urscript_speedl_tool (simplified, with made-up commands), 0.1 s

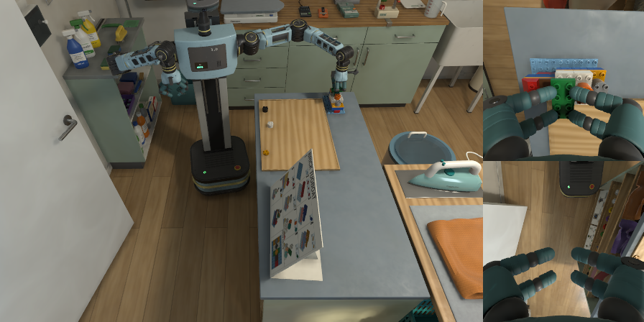R -331 891 1206, 0 100 0, 99 0 16, 19, tips 19 -18 109, 19 17 109, -19 17 109, -19 -17 109. L 500 1078 1470, 2 100 -1, 1 -1 -100, 14, tips 19 15 109, 19 -16 109, -19 -15 109, -19 15 109. Base. Camera 2037, -2 75 67, 100 3 0

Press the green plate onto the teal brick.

right: speedl(in_tool([0.000, 0.000, 0.000, 0.00, 0.00, 0.00]), a=5)
right: rq_move(212)
right: set_thumb([0.000, 0.000, 0.000])
right: set_index([0.000, 0.000, 0.000])
right: set_middle([0.000, 0.000, 0.000])
right: set_ring([0.000, 0.000, 0.000])
left: speedl(in_tool([-0.005, 0.005, 0.010, 0.04, 0.01, 0.04]), a=5)
left: rq_move(255)
left: set_thumb([0.000, 0.000, 0.000])
left: set_index([0.000, 0.000, 0.000])
left: set_middle([0.000, 0.000, 0.000])
left: set_ring([0.000, 0.000, 0.000])
set_base([0.000, 0.000, 0.00])
